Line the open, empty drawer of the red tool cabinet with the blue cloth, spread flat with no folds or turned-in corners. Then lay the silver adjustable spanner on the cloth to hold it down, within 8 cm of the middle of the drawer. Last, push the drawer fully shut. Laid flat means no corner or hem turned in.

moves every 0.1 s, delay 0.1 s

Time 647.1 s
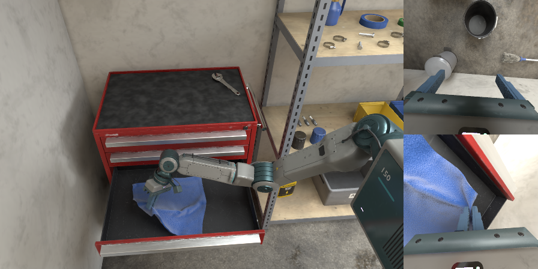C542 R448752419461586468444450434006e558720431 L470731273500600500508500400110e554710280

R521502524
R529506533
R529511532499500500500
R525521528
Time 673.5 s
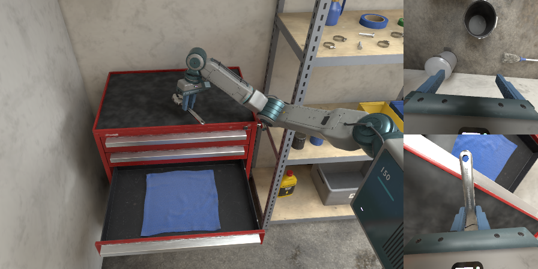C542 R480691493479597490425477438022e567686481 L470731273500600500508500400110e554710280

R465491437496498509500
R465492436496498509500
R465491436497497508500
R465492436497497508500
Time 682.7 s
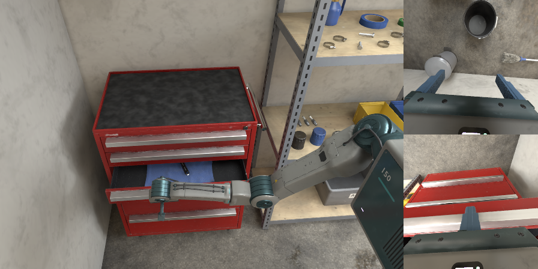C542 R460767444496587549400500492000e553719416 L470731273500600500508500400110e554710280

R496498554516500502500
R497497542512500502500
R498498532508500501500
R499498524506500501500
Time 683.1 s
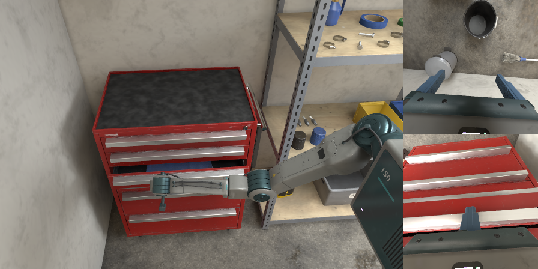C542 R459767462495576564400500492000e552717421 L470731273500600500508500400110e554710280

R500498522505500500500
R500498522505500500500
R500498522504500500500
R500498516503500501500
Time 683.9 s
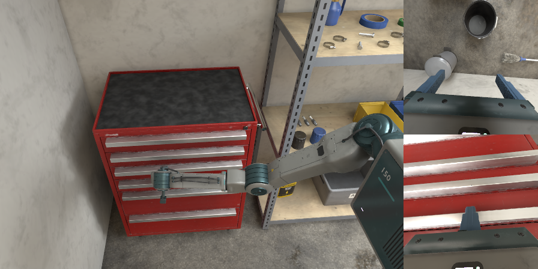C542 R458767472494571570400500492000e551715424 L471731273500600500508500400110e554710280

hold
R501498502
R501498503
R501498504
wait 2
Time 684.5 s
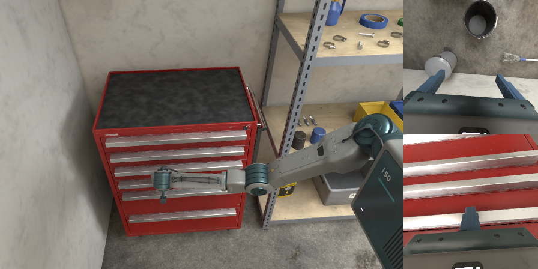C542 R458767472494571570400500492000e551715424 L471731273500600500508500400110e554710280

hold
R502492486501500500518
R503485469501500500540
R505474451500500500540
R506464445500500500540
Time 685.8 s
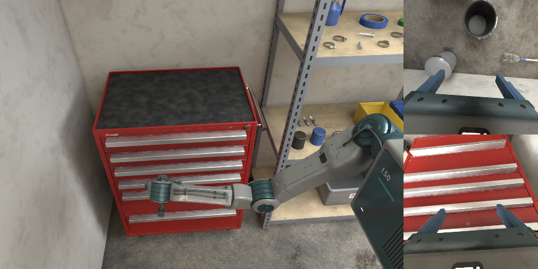C542 R460750446494571570400500492110e554720410 L470731273500600500508500400110e554710280

hold
R501498499
R501498499
hold
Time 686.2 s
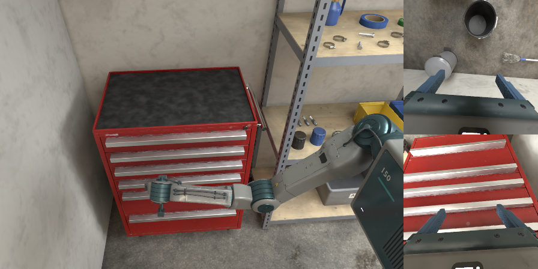C542 R460750446494571570400500492110e554720410 L470731273500600500508500400110e554710280

R501498499
hold
hold
hold
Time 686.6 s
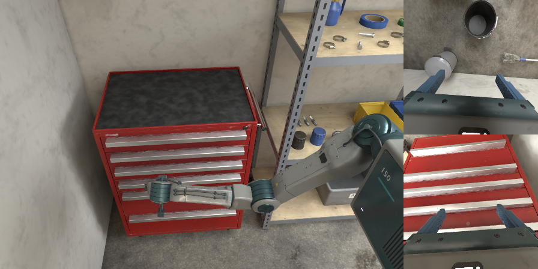C542 R460750446494571570400500492110e554720410 L470731273500600500508500400110e554710280

done
